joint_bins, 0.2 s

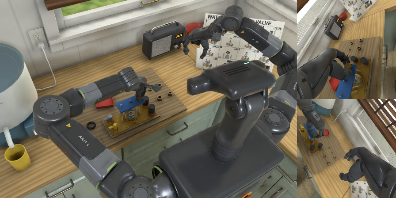R joints 90 68 -64 106 -88 78 -172, 458 -292 302, 0 -1 -100, 85 52 0, 52, tips 15 13 124, 24 80 125, 6 81 125, -10 40 66, -22 39 60. L joints 100 23 -104 101 -108 48 -139, 468 -36 151, 1 1 -100, -68 73 0, 23, tips 15 -27 125, 24 -65 126, 7 -66 126, -10 -41 66, -21 -39 60. Torso joints 360. Base. Camera -178 337 994, 55 -36 -75, -50 -87 5

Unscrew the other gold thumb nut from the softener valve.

128 128 128 128 128 128 128 139 128 128 128 128 128 128 128 128 128 128 128 128 128 128 128 123 122 135 136 94 159 194 13 129 115 124 128 134 126 127 134 125 128 128 126 128 128 127 128 128 128 128
